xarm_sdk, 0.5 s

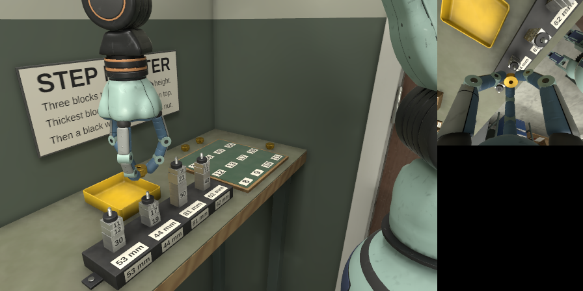R 385 191 129, 0 0 -100, -100 -3 0, 19, tips 0 -16 146, 15 9 146, -16 9 145. Base. Camera 12 482 354, 54 -75 -38, -82 -58 -1
arm.set_servo_cartesian([385.1, 191.2, 128.8, -179.9, 0.2, -88.0])
arm.set_gripper_position(114)
arm.move_thumb(0.0, -16.2, 146.0)
arm.move_index(15.1, 9.5, 146.0)
arm.move_middle(-16.3, 9.1, 145.5)
base.move(0.0, 0.0, 0.0)

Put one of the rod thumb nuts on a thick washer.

arm.set_servo_cartesian([376.0, 185.8, 106.9, -180.3, 0.2, -80.5])
arm.set_gripper_position(28)
arm.move_thumb(0.0, -8.2, 143.0)
arm.move_index(4.1, 1.5, 141.0)
arm.move_middle(-6.3, 4.1, 141.5)
base.move(-0.1, 0.2, 0.0)
